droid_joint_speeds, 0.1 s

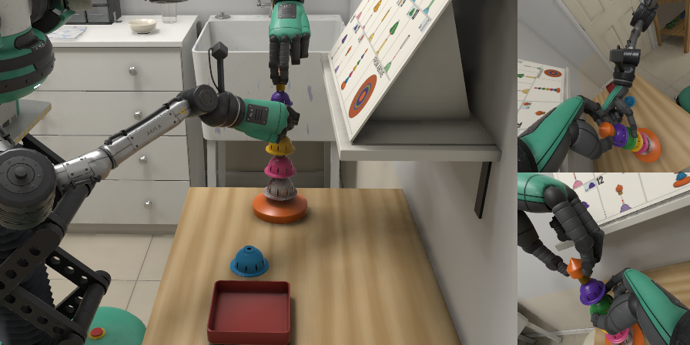R joints 46 35 -51 104 28 -41 95, 587 2 211, 22 81 -54, 97 -26 1, 23, tips 16 20 125, 17 71 125, 6 45 63, -10 43 56, -22 42 51. L joints 95 18 -75 56 110 -79 -54, 587 7 306, 1 1 -100, 3 100 1, 22, tips 14 -28 124, 24 -65 125, 6 -65 125, -10 -40 59, -21 -40 53. Torso joints 258. Base. Camera 590 -1102 653, -4 89 -45, 100 4 -1

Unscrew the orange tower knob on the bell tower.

[0.01, 0.00, 0.00, -0.01, 0.01, 0.00, 0.00, 0.91, 0.000, 0.000, 0.000, 0.000, 0.000, 0.000, 0.000, 0.000, 0.000, 0.000, 0.000, 0.000, 0.000, 0.000, 0.000, 0.15, 0.56, -0.37, 1.20, -0.97, 0.92, 2.60, 0.93, 0.000, 0.000, 0.000, 0.000, 0.000, 0.000, 0.000, 0.000, 0.000, 0.000, 0.000, 0.000, 0.000, 0.000, 0.000, -0.001, 0.000, 0.000, 0.00]
